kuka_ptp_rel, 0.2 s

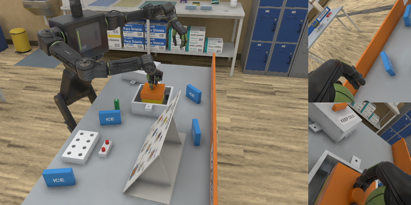R joints 76 3 -78 60 102 -71 -59, 494 106 141, 3 0 -100, -33 94 -1, 24, tips 15 26 124, 24 65 125, 6 65 125, -10 43 56, -22 42 51. L joints 84 81 -67 111 77 -75 31, 468 389 296, 0 0 -100, -100 0 0, 30, tips 15 -24 125, 23 -69 126, 6 -69 125, -10 -40 66, -22 -39 59. Torso joints 468. Base. Camera 1288 -823 865, -53 63 -57, 77 64 -1

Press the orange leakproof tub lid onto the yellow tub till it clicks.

R: PTP_REL {A1 -0.03, A2 -0.07, A3 -0.02, A4 -0.11, A5 -0.01, A6 0.03, A7 -0.05}
R: GRIP(8.5)
R: SET_thumb({thumb_x -0.7, thumb_y -4.0, thumb_z 1.2})
R: SET_index({index_x 0.4, index_y 1.7, index_z 0.7})
R: SET_middle({middle_x 0.2, middle_y 1.7, middle_z 0.7})
L: GRIP(30.4)
